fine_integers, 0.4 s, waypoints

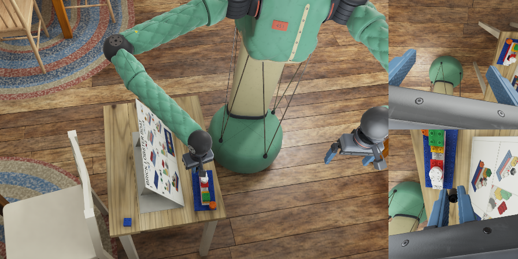R 730 -378 208, -1 0 -100, 41 -91 0, 14. L 837 77 524, 0 0 -100, 0 -100 0, 110. Base. Camera 1369 -427 1467, -55 2 -84, -3 100 5
72969,-37816,20761,30688,6609,-119,1429,83662,7693,52397,-31389,-4,32,11000,0,0,0

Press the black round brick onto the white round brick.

74097,-32703,14108,30634,6942,-47,0,83652,7680,52392,-31385,-5,18,11000,-7,1,-5
